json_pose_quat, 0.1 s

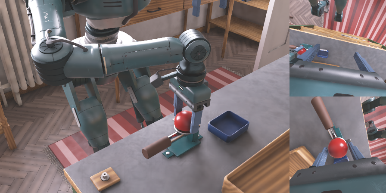R 484 -81 92, 0 0 -100, -98 20 0, 66. L 310 168 291, 0 0 -100, 0 100 0, 110. Base. Camera 896 -541 586, -65 51 -57, 62 79 0
{"right": {"position": [0.484, -0.081, 0.092], "rotation": [0.000, 0.634, -0.773, 0.001], "gripper": 0.066}, "left": {"position": [0.310, 0.168, 0.291], "rotation": [0.000, -0.001, 1.000, -0.001], "gripper": 0.110}, "base": [0.000, 0.000, 0.000]}

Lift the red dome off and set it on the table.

{"right": {"position": [0.484, -0.081, 0.091], "rotation": [0.000, 0.635, -0.772, 0.000], "gripper": 0.026}}
